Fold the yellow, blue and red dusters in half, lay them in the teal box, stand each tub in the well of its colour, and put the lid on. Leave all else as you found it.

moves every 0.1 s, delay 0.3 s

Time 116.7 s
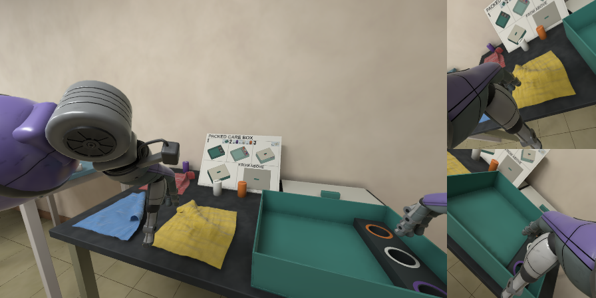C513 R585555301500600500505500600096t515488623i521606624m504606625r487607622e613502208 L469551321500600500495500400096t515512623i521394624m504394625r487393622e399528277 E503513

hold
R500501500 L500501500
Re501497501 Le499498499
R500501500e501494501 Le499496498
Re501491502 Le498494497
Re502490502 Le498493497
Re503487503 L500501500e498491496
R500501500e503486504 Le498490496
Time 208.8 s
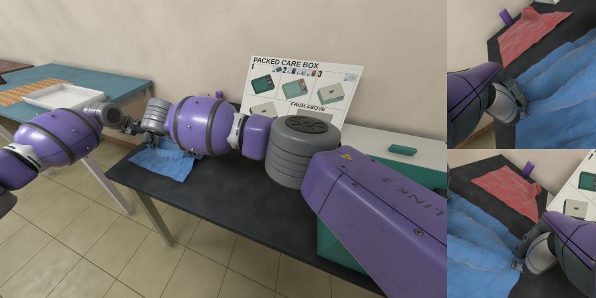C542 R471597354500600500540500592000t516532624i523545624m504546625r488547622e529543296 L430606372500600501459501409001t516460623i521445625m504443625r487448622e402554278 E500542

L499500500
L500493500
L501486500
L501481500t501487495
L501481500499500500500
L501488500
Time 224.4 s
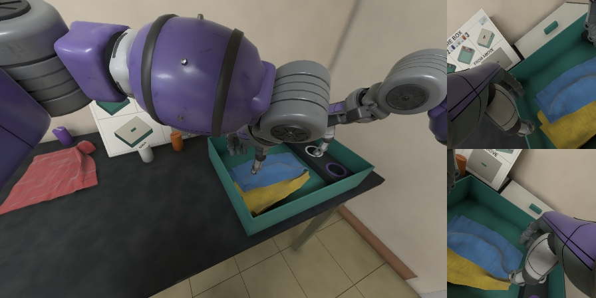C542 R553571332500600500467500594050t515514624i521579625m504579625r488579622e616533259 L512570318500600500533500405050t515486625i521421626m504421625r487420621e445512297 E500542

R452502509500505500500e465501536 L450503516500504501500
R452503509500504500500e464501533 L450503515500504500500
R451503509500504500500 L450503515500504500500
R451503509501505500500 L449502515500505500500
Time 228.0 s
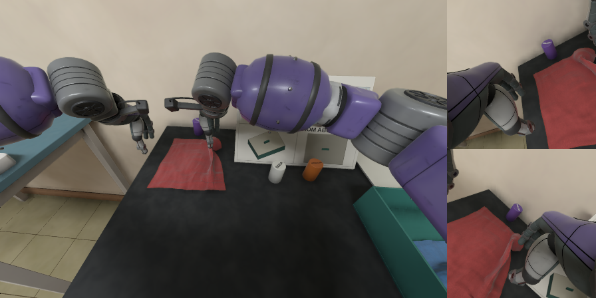C542 R489575344500600499487501599050t515514624i521579625m504579625r488579622e564534297 L444574339500600500512500401050t515486625i521421626m504421625r487420621e388521266 E500542

R499501500 L500501500
R499505497501501500500 L501505500501503498500
R498510494503503500500 L501511499503506496500
R497517491505504500500 L500517498505509493500
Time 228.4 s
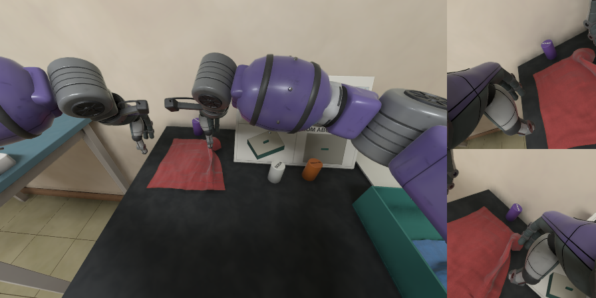C542 R488574344500600500487500599050t515514624i521579625m504579625r488579622e564534298 L444574339500600500512500401050t515486625i521421626m504421625r487420621e388521266 E500542

R496522489507505500500 L501521498506512491500
R495525487507506500500 L502525498507514491500
R495525487507506500500 L503526498507514491500
R495528487507505501500e493516499 L502529497507513490500
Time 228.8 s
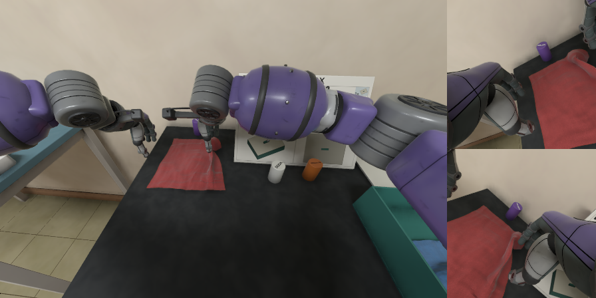C542 R488578343500600504491496599050t515514624i521579625m504579625r488579622e564537297 L444578339506600504504504400050t515486625i521421626m504421625r487420621e385524263 E500542

R495532488507505501500e492518498 L501532498506512491500
R497534491505504500500e493520497 L501533499504509493500
R498533495503502500500e494518497 L501533500503505496500
R499528498 L501529499
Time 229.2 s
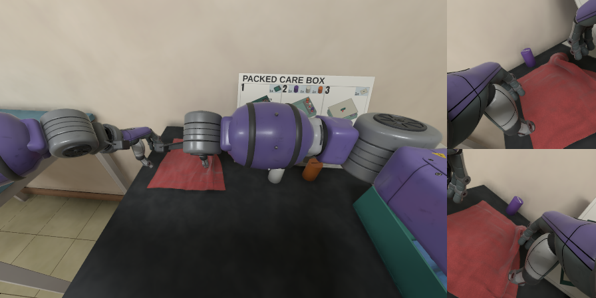C542 R486589337500599515499485599050t515514624i521579625m504579625r488579622e562544297 L446590338521597511485514402050t515486625i521421626m504421625r487420621e381531256 E500542

R500520500 L500520500
R501510500 L500509500
L500503500
hold
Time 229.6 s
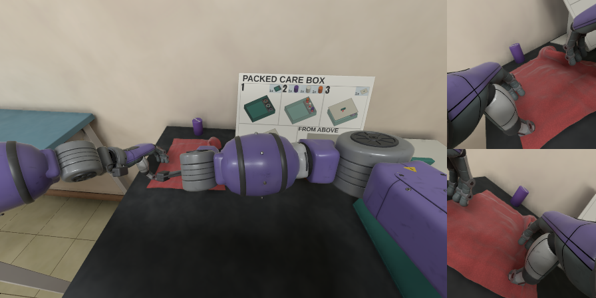C542 R485603335500598520503480598050t515514624i521579625m504579625r488579622e559551296 L447603338528595513477520405050t515486625i521421626m504421625r487420621e381537255 E500542

hold
R497502493 L497503492
R494502486 L493503483
R491502480t501496501 L491502478t500504500
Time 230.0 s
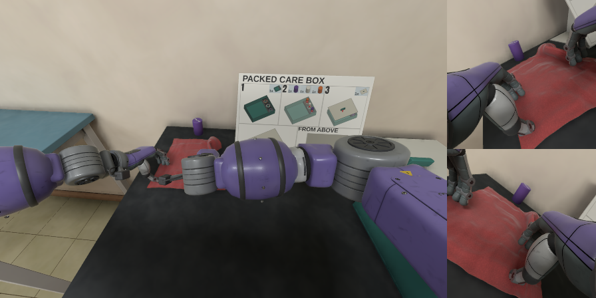C542 R485605335500598520503480598049t515515624i521579625m504579625r488579622e559553296 L447605338528595513477520405050t515485624i521421626m504421625r487420621e381538256 E500542

R490501478t502493501 L490502475t499507501
R490501477t502492501e489503500 L490502475t498508501
R491502479t502491501e489502500 L490502476t498510501
R491502478t502490501e488503500 L489502475499500499500t498510500
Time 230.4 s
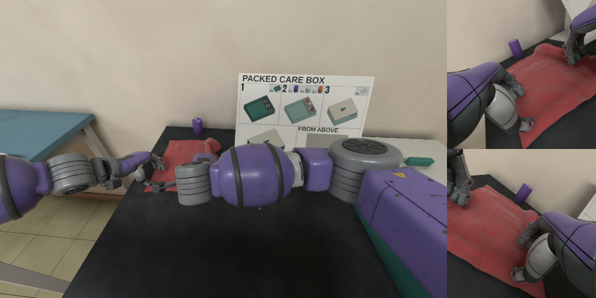C542 R482605329500598520503480598044t514520624i521579625m504579625r488579622e557554295 L444605331528595514477520405044t516480624i521421626m504421625r487420621e378538251 E500542

R491502477 L489502474t497511500
R491502477t502489500 L490502475t497512500
R490502478t502488500 L490502475t497512500
R490502478t502488500 L489502475t497512500
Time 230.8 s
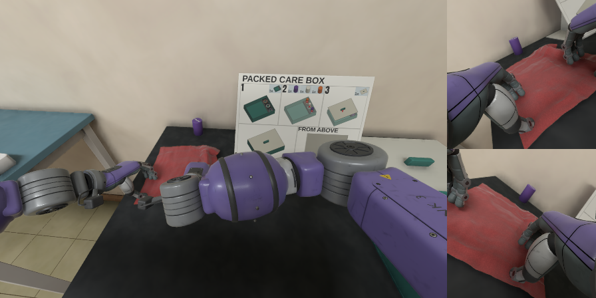C542 R478605321500598520503480598046t514519624i521579625m504579625r488579622e553555295 L440605321529595513478520405046t516481624i521421626m504421625r487420621e375537240 E500542

R491501478 L489501476
R494492483t502490500 L492492482t497511500
R496480490e492490503 L495480489499499501500t497510500
R502466498497500499500t499500500e499482506 L500466498498496504500t499501500
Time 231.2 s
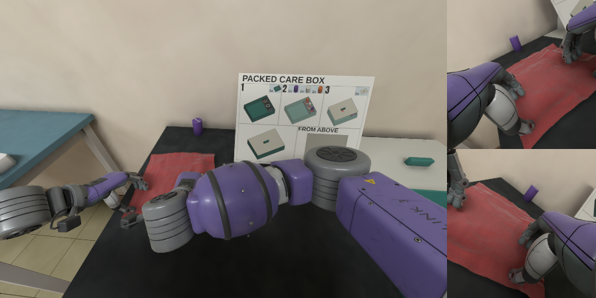C542 R475605312500598520503480598049t515515624i521579625m504579625r488579622e548558295 L436605311529595513478520405049t516485624i521421626m504421625r487420621e373535230 E500542

R507459503494499499500t499506500e508472509 L504460504495493507500t501493500
R512460507492499500500t499507500e514461510 L505461507493491510500t502492500
R513465508492499500500t499505500e519456509 L505466508492490512500
R512470508492499500500e518460505 L505470508493490511500t501497500
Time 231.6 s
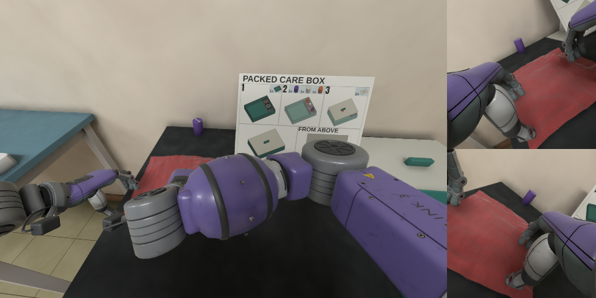C542 R474595308501599517503483599057t516508624i521579625m504579625r488579622e546555296 L435595308525596512481517403058t513493624i521421626m504421625r487420621e373532222 E500542

R510474506492499500500e515466502 L505474508494491510500
R508479505494499500500t500501500e514471501 L504480506495493508500
R506485504496499500500e510476500 L502485504496494506500e506494523
R503491502e504483499 L501491503498496504500
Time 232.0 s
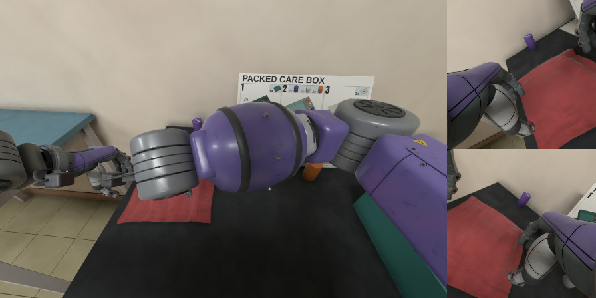C542 R479581311500600505501495600051t515514624i521579625m504579625r488579622e552538299 L436581311508600504494505400051t515486624i521421626m504421625r487420621e373532232 E500542

R501497501499500500500e502493499
Re501500500 L499501500
hold
hold
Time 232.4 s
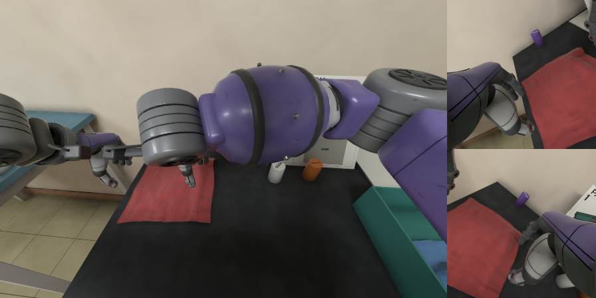C542 R481575312500600500500500600050t515514624i521579625m504579625r488579622e556528299 L437575312501600500501500400050t515486624i521421626m504421625r487420621e375529242 E500542

hold
hold
R501508506t500505500i500495500m500495500r500495500 L501509506500501500500t500495500i500505500m500505500r500505500
R502518512500501500500 L502518512
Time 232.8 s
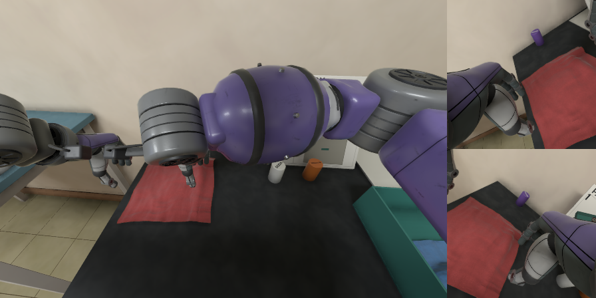C542 R482575312500600500500500600050t515514624i521579625m504579625r488579622e556528299 L437575312500600500501500400050t515486624i521421626m504421625r487420621e375529242 E500542

R502529518t500505500i500495500m500495500 L502528520500501500500i500505500m500505500r500505500
R502536523501501500500i500499500m501500500r500498500 L502536525500501500500m500501500
R503540524501501500500t500508499i500496500m500498500 L503540525500501500500t501492499i500505499m500502499
R503540522t500501500i500499500m500499500e502519498 L503541522501501500500t501500500i500501500m500501500
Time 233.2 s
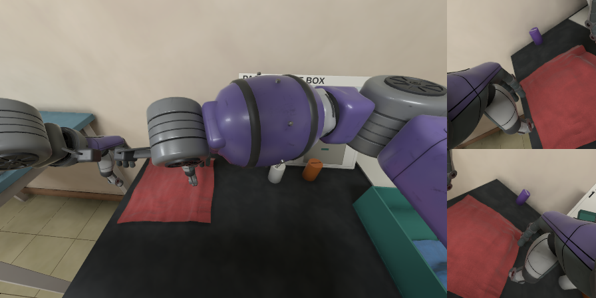C542 R482580315500600500501500600042t515518624i521575625m504575625r488575622e557530299 L437580316500600500500500400042t515482624i521425626m504425625r487424621e376530244 E500542

R502537515t500506499i500496499m500497499e500516498 L502537516501501500500t500500501i500499500
R501533509501501501500t500497500i500501500m500501500e499516498 L501533509m500499500
R500526503m500501500 L500525504t499500500
R500518500m500501501 L500518501
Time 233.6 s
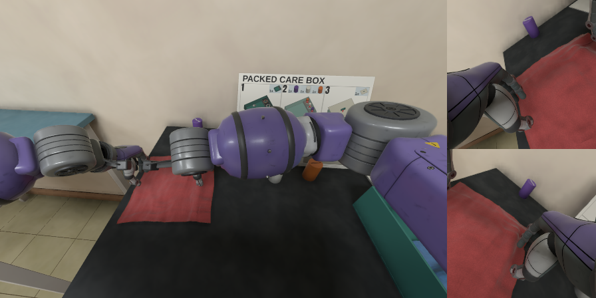C542 R483597325501600500502500600035t515523624i521572625m504573625r488574622e558539298 L438597326500600500498500400036t516478624i521428625m504427625r487426621e379535252 E500542

R500509500 L500510500
R500503500
hold
Rt500499501 Lt501501500
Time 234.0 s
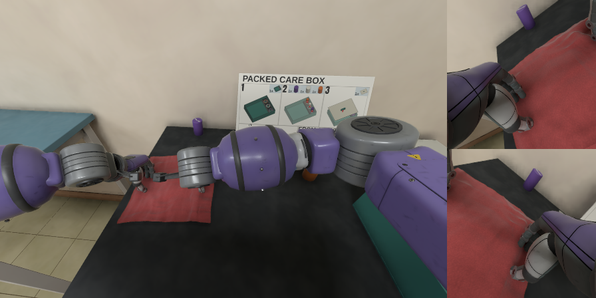C542 R483607326500600501502499600037t515521624i521573625m504573625r488574622e558545298 L438607327500600500498500400038t515480624i521427625m504426625r487426621e381539256 E500542

Lm500501501
R500502500
R500503500
hold
Rt500499500
hold
Lm501500500
Rt500502500i500498500m500497500r500497500 L500503500t501498500i500503500m500503500r500502500
R500503501t500505500i500495500m500495500r500492500 L500503501t500492500i500505500m500505500r500508500
R500504502m500495500r500495500 L500503502t500490500i500505500r500510500
R500504503i500495500m500494500r500495500 L500504503t500499500i500505500m500505500r500505500
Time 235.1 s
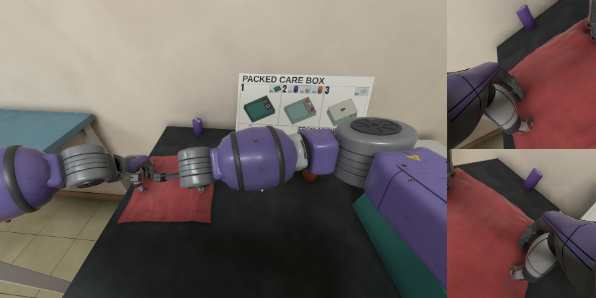C542 R483607327500600501503499600037t515521624i521573625m504573625r488574622e558545298 L438607328500600501498501400038t515480624i521427625m504427625r487426621e381539256 E500542

R501504505t500501500i500495500m500494500r500496500 L500504504i500505500m500506500r500503500
R501504506t500503500i500499500m500499500r500495500 L500503505i500504500m500505500
R501504506t501513498i500497499m500498499r500496500 L500503505t501491499i500501500m500500499r500503500
R501503505t502522496i500494498m500497499 L500503505t502482497i500504498m500501499
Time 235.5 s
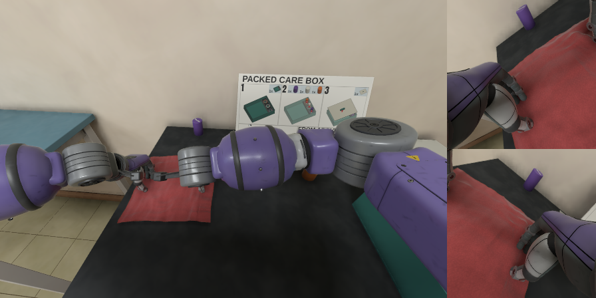C542 R483607328499600501502499600032t515520625i521567625m504567626r488567622e557545298 L438607329500600500498500400034t514481625i521433625m504432625r487434621e381539257 E500542

R501503505t502527494i500491497m500496498 L499503505t502474495i500507498m500502499r500502500
R501503504t502520495i500493498m500496499r500498500 Lt503475495i500507498m500504499
Rt501510497i499495499m500497499r500497500 Li500505498m500504499r500502500
Ri499497500m500498500r500497500 L500502500t500491498i500504499m500504500r500503500
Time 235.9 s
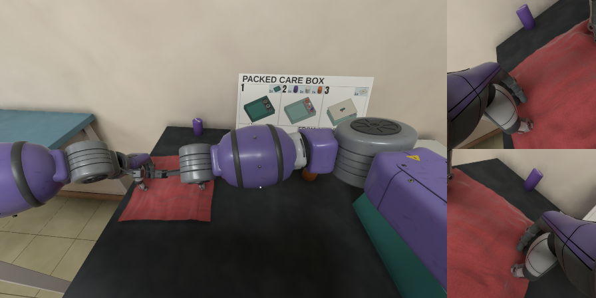C542 R483607329500600500502500600017t515530623i521561624m504563625r488562622e557545298 L438607330500600500498500400028t514479624i521438624m504434624r487437621e382539258 E500542

Rt500502500m500498501r500497500 Li500504499r500504500
Rt500500501i500498500r500497500 Lm500504500
Rt500498501i500499500r500497500 Lt499497500i500504500r500503500
R500501500t499496502i500499501r500497500 Lt499501500i500502500m500502500r500503500
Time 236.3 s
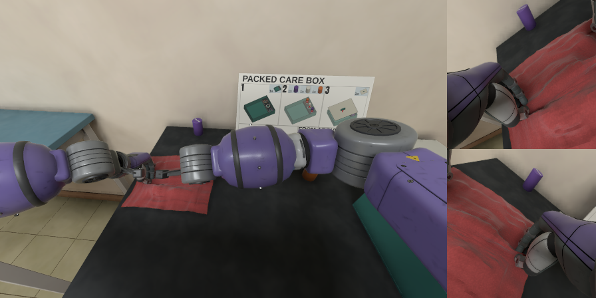C542 R483607329500600501502499600001t516542620i520556623m504559623r488559622e557545297 L438607331500600501498501400004t517459621i521443623m504438624r487440621e382539258 E500542

Rt499495502i500500501 Lt499503501i500501500
Rt499495502i501501501m500500501 Lt499504502r500502500
Rm500499501r500498500 Lt499504502i500500501m500500501
Lt499504501i500499501
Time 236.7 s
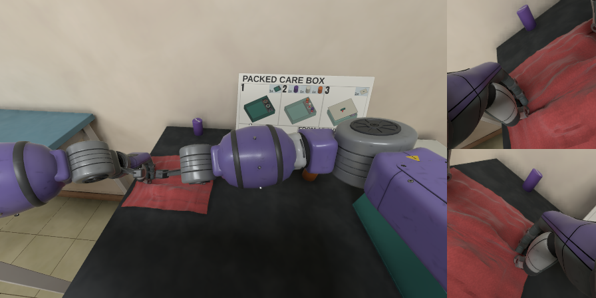C542 R483607330500600501502499600003t516539622i520556624m504558624r488555622e557545297 L438607331500600501498501400003t517460621i521444624m504441624r487444621e382539258 E500542

Lt499502501i500500501r500501500
R500502500t500503499i500497499m500498499 Lt500496499i500503500m500502500r500502500
R500503501t501510497i499494498m500496499 L500502500t501489496i500507498m500504499
Rt501514495i499492497m500495498 L500503501t501485495i499509497m501505499
R500502502r500499500 L500503502m501505499r500501500
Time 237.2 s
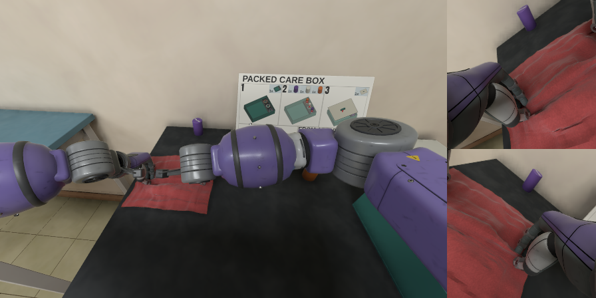C542 R483607330500600501503499600005t515537623i521556624m504558625r488553622e557545298 L438607331500600501498501400007t516464623i521444625m504441625r487446621e382539258 E500542

R500502502i500494498m500497499 Lr500501500
Rt501512496r500499500 Lt501488496i500509497m500503499r500502500
Ri500493498m500498500r500499500
Rt502513496r500499500 Lt501487495
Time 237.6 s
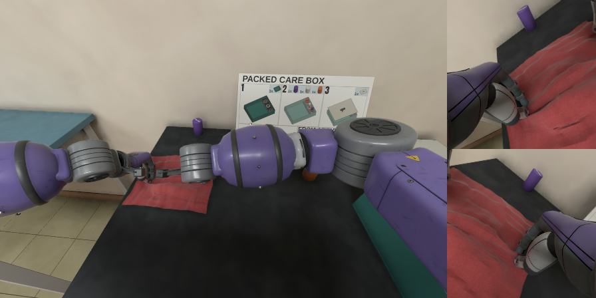C542 R483607330500600501502499600000t515540622i521553624m504554623r488553622e557545298 L439607331500600501498501400000t516460622i520446625m505445624r487447622e382539258 E500542

R500503502t502513495m500497499r500498500 Lt501486495i499510497m500504499r500501500
Rt501514495i499492497
Li499510496r500501500
Rm501497499 Lt501485495r500502500
R500502501 L499503500i500510496m500504498
L499502500
R500501502m500497499r500499500 L499501500t501485494
R500500501t502515494 L500500500i499511496
